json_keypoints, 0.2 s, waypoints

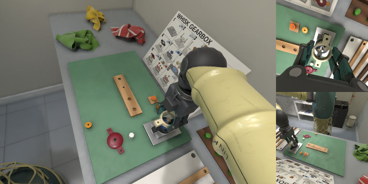R 763 -325 944, 0 0 -100, -34 -94 0, 56. Base. Camera 498 -362 1361, 49 35 -80, 70 -71 12
{"arm": {"points": [762.5, -325.2, 1063.6, 775.9, -289.6, 943.6, 749.9, -361.1, 943.6]}, "base": [0.0, 0.0, 0.000]}

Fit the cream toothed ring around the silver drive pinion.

{"arm": {"points": [762.5, -326.0, 1062.5, 774.8, -293.2, 942.5, 750.8, -359.0, 942.5]}}
